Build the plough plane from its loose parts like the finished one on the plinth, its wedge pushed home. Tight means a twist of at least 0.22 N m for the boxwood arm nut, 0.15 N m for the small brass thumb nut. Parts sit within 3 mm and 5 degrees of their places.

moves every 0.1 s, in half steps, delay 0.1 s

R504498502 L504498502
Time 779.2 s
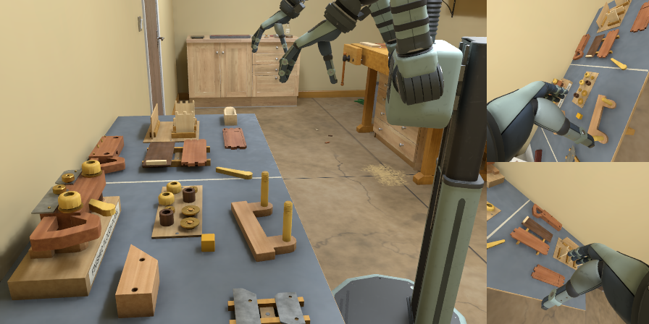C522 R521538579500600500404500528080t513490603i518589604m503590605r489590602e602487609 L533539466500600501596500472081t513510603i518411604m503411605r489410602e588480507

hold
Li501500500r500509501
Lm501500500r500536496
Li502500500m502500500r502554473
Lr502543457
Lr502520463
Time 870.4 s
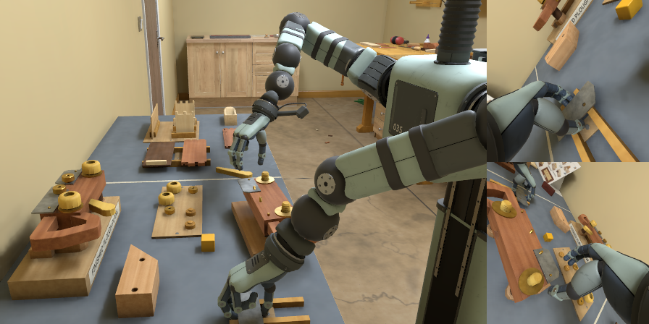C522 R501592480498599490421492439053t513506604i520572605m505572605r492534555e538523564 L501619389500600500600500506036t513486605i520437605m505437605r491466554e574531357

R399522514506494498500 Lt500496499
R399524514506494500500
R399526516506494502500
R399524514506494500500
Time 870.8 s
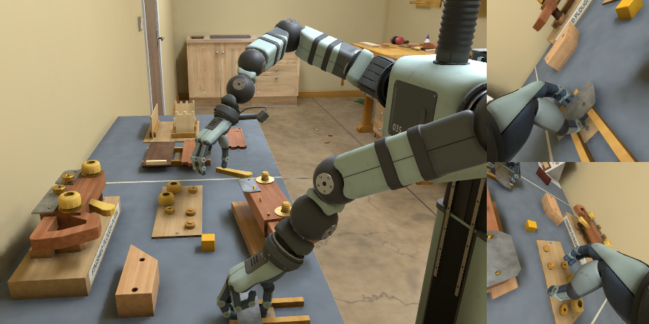C522 R482596483500600494424496436053t513506604i520572605m505572605r492534555e532526559 L501619389500600500600500506036t513486605i520437605m505437605r491465552e574531357

R401526514506496500500
R409524512506496500500
R431524510504496502500
R453518507502498502500
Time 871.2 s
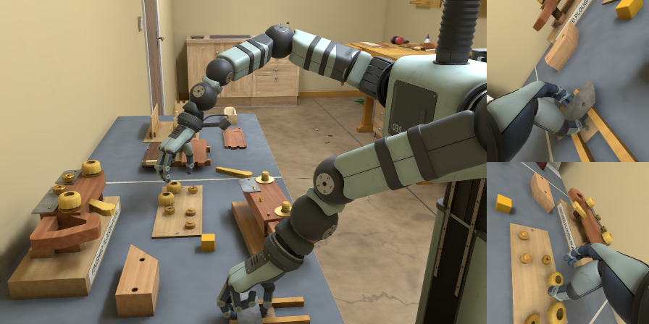C522 R457603487501600499427500432053t513506604i520572605m505572605r492534555e525530547 L501619389500600500600500506036t513486604i520437605m505437605r491465552e574531357

R476514506
R494508504
hold
R502500500
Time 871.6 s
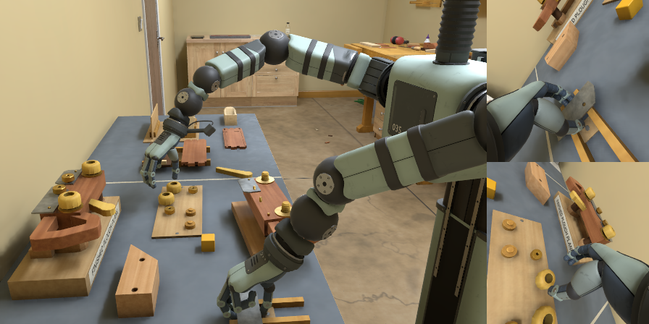C522 R451606488500600500428500431053t513506604i520572605m505572605r492534555e522533543 L501619389500600500600500506036t513486604i520437605m505437605r491465552e574531357

hold
hold
L502488500
L502476500
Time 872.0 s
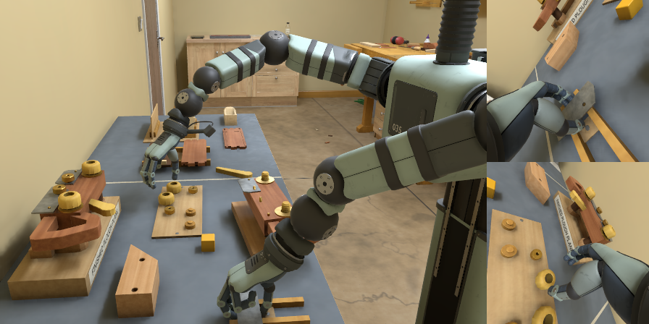C522 R450607488500600500427500431053t513506604i520572605m505572605r492534555e522533543 L501619389500600500600500506036t513486604i520437605m505437605r491465552e574531357

L502456502
R504498502 L502438502e514476499
L502426502
L504424506
